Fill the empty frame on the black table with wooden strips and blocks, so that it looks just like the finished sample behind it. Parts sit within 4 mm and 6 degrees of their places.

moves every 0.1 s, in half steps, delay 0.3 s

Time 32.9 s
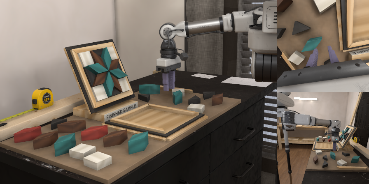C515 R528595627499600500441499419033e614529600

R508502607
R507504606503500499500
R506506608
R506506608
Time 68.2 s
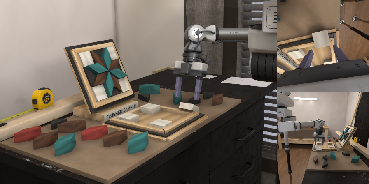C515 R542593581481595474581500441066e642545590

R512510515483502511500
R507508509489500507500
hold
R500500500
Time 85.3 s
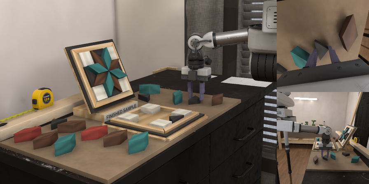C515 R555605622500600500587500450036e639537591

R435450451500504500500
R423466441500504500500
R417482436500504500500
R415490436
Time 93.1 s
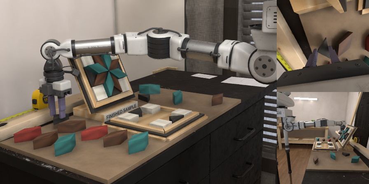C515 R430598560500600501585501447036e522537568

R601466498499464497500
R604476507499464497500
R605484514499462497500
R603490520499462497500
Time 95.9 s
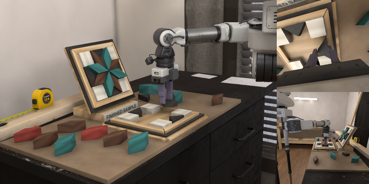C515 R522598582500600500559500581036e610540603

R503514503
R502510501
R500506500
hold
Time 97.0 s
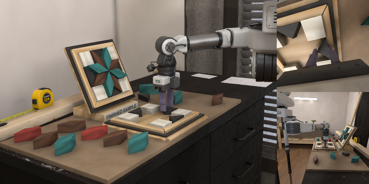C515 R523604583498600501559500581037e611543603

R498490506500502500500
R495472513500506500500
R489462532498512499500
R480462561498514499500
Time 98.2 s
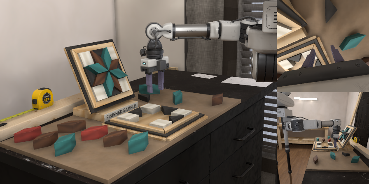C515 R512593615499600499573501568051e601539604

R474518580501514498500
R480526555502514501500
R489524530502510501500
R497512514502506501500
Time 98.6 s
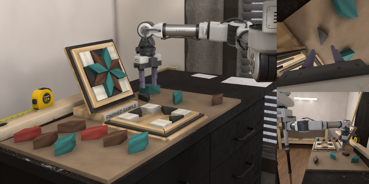C515 R506595635500600499579501561051e590540604

hold
hold
hold
R499524497
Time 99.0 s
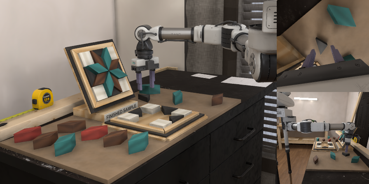C515 R504598639500600499583501556051e587542604

R499544497
R498544499500498500500
R500528500
R501514498
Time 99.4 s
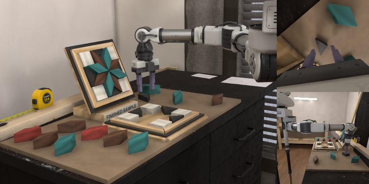C515 R504602638500600500583500556051e587544604

hold
hold
hold
R500498500500500500480
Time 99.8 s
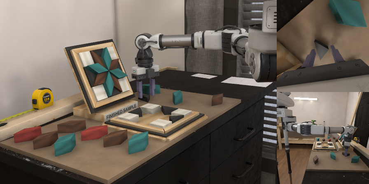C515 R504606638500600500582500557051e588546604

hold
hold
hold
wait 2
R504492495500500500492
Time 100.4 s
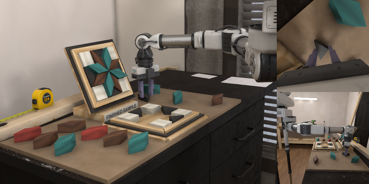C515 R504606638500600500582500557036e588546604

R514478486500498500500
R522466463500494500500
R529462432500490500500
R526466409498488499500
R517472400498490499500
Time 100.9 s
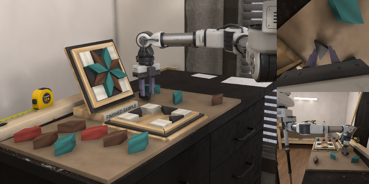C515 R507602634500600500581500559036e592544604

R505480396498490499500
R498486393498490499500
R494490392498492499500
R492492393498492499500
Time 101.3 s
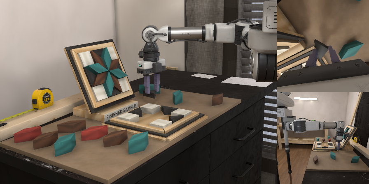C515 R510596614499600501576500565036e600539604

R487496393498492499500
R485498393498492499500
R483500394500490500500
R481502393500490500500
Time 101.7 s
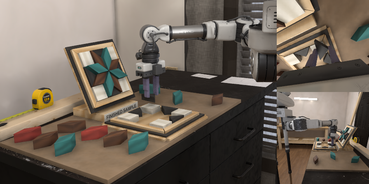C515 R508594590500600500572500570036e597537604

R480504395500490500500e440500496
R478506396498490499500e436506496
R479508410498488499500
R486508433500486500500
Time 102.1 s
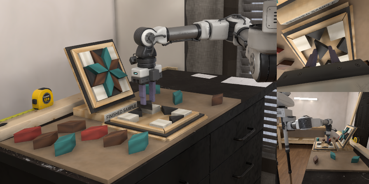C515 R504595567500600501566499575036e586536603

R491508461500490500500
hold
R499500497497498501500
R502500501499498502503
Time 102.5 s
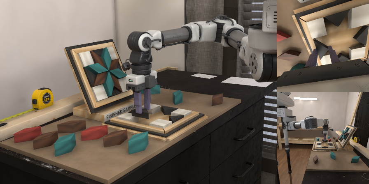C515 R501596552500600501560499580036e575536602

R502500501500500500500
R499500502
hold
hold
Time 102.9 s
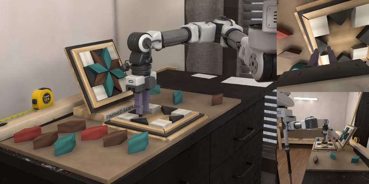C515 R501596552500600500559500581028e575537602

R499496502500500500520
R499494502
R497500501
R497510501
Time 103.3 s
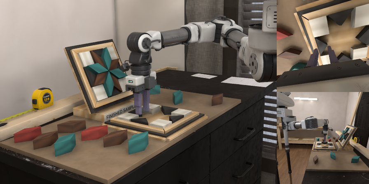C515 R500596552500600500559500581045e575537602

R500510500
hold
hold
hold
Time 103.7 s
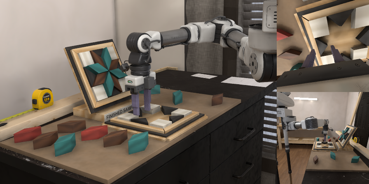C515 R500597552500600500559500581051e575537602

hold
hold
R500502500
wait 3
R500516500
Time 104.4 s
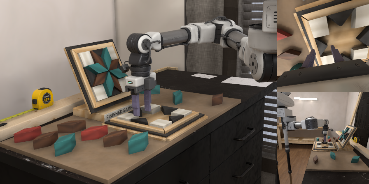C515 R500597552500600500559500581051e575537602

R500532500
R498534499
R498524499
R500512500
hold
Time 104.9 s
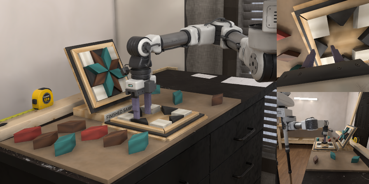C515 R500602552500600500559500581051e575540602

hold
hold
R500500500500500500480
hold
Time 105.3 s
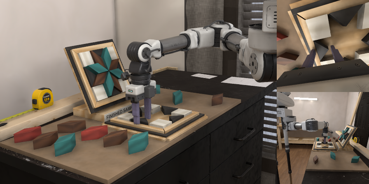C515 R500604552500600500559500581051e575540602

hold
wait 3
R500500500500500500492
hold
R500488500
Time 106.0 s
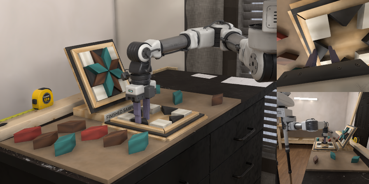C515 R500604552500600500559500581036e575540602

R500468500
R500460500
R503468499
R503482499502498501500
R501492498
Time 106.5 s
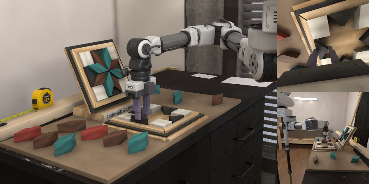C515 R500599552500600500559500581036e575538602

R501498498500500500500
hold
hold
R500520500498500499500
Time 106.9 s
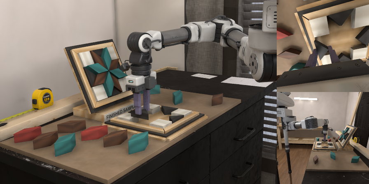C515 R501596552500600500559500581036e575536602

R500538500
R498534499498502499500
R497522497
R497514497500500500500
R499512497
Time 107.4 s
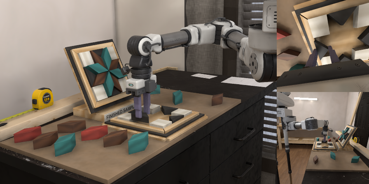C515 R501601552500600499559500581036e575539602

hold
R500502500
hold
hold
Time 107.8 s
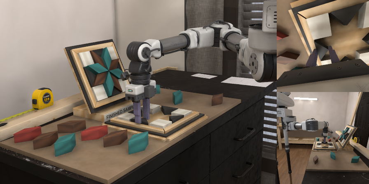C515 R500604552500600499559500581036e574540602

R500502500500500500516
hold
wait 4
R500494500500504500500
R498480499500508500500
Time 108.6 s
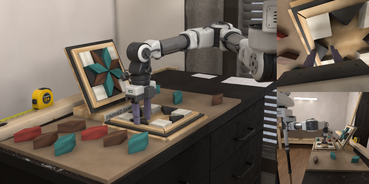C515 R500604551500600499559500581052e574540602

R489470494500518500500
R476466483500528500500
R459470473500534500500
R445476463502536501500
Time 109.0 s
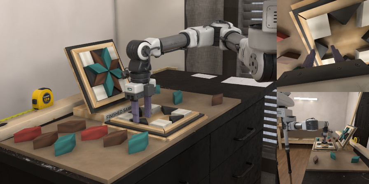C515 R499601551500600499565500576052e573538602

R431482454502536501500
R421486448500536500500
R413492446500536500500
R409498446500534500500
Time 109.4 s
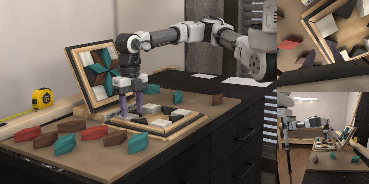C515 R488595543500600500582500557052e560534597

R408500448502532501500
R407502450501532503500
R406504454501532503500
R403506457501532503500
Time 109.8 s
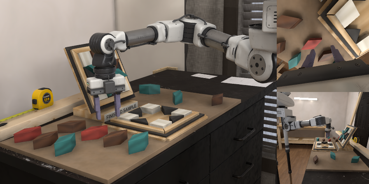C515 R468594532501600499594499533052e540533585

R403510463501532503500
R403510469501534503500
R406510479501536503500
R412510492501536503500
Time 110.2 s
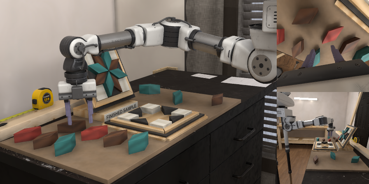C515 R448595522501600500600499509052e524535569

R428510504499532502500
R451506512499524502500
R474504514501516503500
R490502509
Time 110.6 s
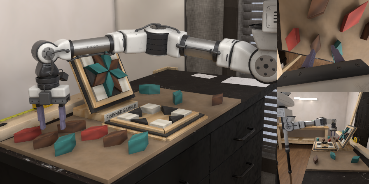C515 R429597520501600499599499483052e513539553

hold
hold
R498516499500498500500
R498530499
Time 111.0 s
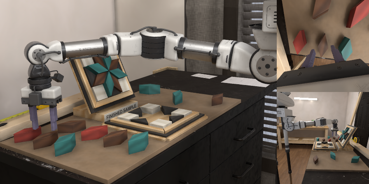C515 R426598521500600500597500476052e511540550

R500532500
R500524500
R500514500
hold
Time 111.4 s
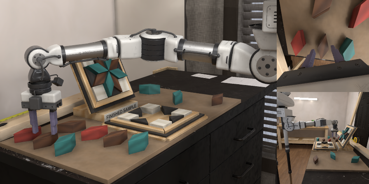C515 R426603521500600500597500477052e511542550

hold
hold
R500498500500500500480
hold
R500500500
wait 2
